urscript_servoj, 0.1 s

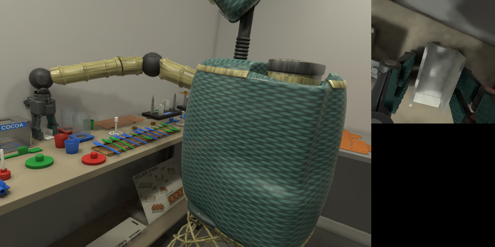R joints 103 -6 73 69 -71 -78 61, 754 304 23, -1 0 -100, 19 -98 0, 56. Torso joints 540. Base. Camera -316 749 404, 57 -77 -26, -78 -61 10
servoj([1.8014, -0.1069, 1.2710, 1.2104, -1.2305, -1.3618, 1.0566])
rq_move(127)
set_torso([0.540])
set_base([0.000, 0.000, 0.0000])

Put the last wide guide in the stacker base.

servoj([1.8017, -0.1079, 1.2711, 1.2102, -1.2302, -1.3615, 1.0573])
rq_move(218)
set_base([0.000, 0.000, -0.0003])
